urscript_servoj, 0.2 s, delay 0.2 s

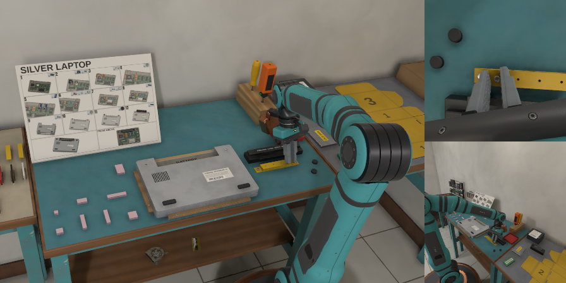R joints 22 -11 126 -9 82 -26, 404 -176 28, -34 -4 -94, -13 99 0, 16. Camera -431 732 994, 65 -45 -62, -50 -86 11
servoj([0.3803, -0.1889, 2.2002, -0.1639, 1.4357, -0.4596])
rq_move(219)

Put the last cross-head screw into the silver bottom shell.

rq_move(255)
